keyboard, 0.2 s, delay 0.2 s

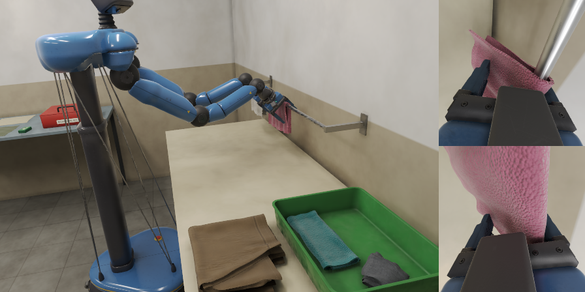R 312 457 1559, 69 71 14, 70 -70 13, 78. L 273 452 1734, 70 70 13, 69 -71 13, 79. Base. Camera 702, -3 36 93, 100 7 0

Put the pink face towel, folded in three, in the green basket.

R> d1 x5 L> x4
